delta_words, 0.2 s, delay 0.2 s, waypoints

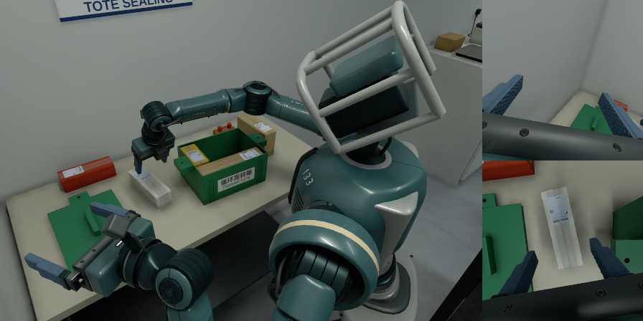R -253 618 793, -25 93 26, 73 0 68, 76. L -253 405 341, -91 7 40, 41 4 91, 110. Base. Camera 763, 2 60 80, 100 -3 0

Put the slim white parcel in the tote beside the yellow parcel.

R left 20 down 65 away 21 close 3 B500500500
